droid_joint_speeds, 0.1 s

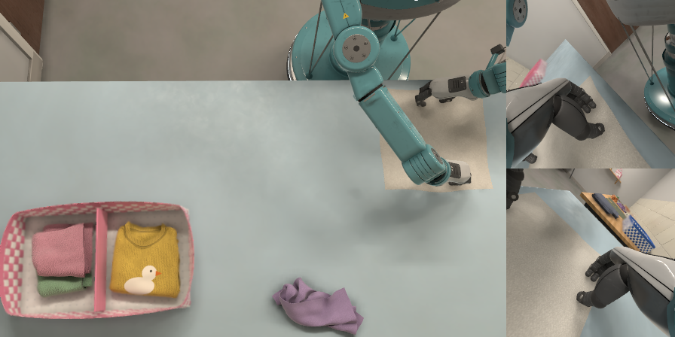R joints 81 -11 -79 25 104 -59 -66, 583 94 795, 0 3 -100, 2 100 3, 35, tips 15 22 124, 21 72 125, 4 71 125. L joints 57 47 -70 119 77 -58 -30, 375 92 795, 0 -2 -100, 2 100 -2, 34, tips 15 -22 124, 21 -71 126, 4 -71 125. Torso joints 243. Base. Camera 853 -376 2042, -23 0 -97, 1 100 0

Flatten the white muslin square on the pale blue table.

[0.00, 0.00, 0.00, 0.00, 0.00, 0.00, 0.00, 0.71, 0.002, 0.043, 0.000, 0.000, -0.041, 0.000, -0.001, -0.047, 0.001, 0.00, 0.00, 0.00, 0.00, 0.00, 0.00, 0.00, 0.71, -0.002, -0.030, 0.011, 0.000, 0.066, 0.000, 0.000, 0.051, 0.000, 0.000, 0.000, 0.000, 0.00]
